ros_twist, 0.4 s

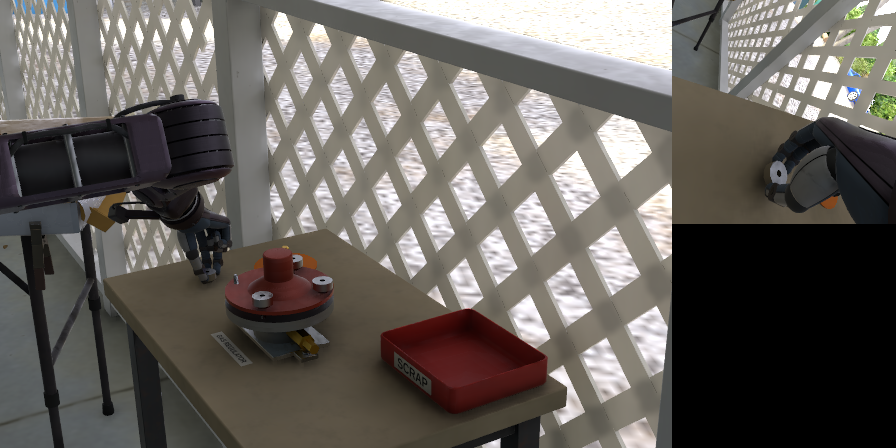R 560 -51 16, 8 -16 -98, 88 47 0, 18, tips 12 23 104, 20 55 105, 5 53 105, -8 35 47, -18 35 43. Base. Camera -300 -1114 613, 68 64 -36, 67 -74 -3

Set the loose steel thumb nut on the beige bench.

twist: {linear: {x: 0.000, y: 0.000, z: 0.000}, angular: {x: 0.00, y: 0.00, z: 0.00}}
gripper: {position: 0.020}
thumb: {thumb_x: -0.003, thumb_y: -0.034, thumb_z: 0.008}
index: {index_x: 0.002, index_y: 0.018, index_z: 0.003}
middle: {middle_x: 0.000, middle_y: 0.018, middle_z: 0.005}
ring: {ring_x: 0.000, ring_y: 0.000, ring_z: 0.000}
little: {little_x: 0.000, little_y: 0.000, little_z: 0.000}
cmd_vel: {linear: {x: 0.000, y: 0.000}, angular: {z: 0.000}}
